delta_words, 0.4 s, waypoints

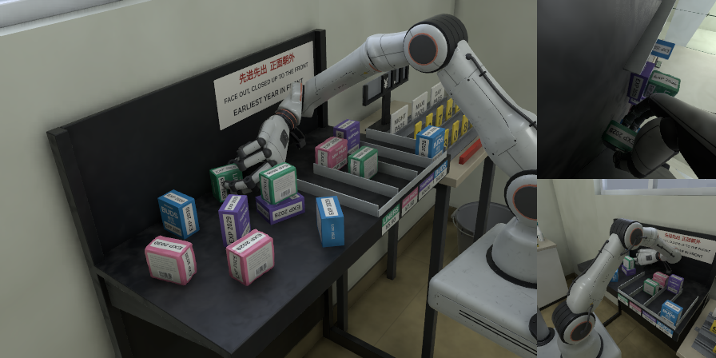R -143 604 1116, -91 36 -20, 25 11 -96, 42, tips 21 34 177, 34 97 178, 9 97 178, -14 57 93, -30 55 84. Base. Camera 651, -4 48 88, 100 8 0

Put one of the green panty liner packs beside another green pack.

R right 2 up 28 away 1 tipright 1 close 24t501508498i499494499m500493498r500500493l501502495
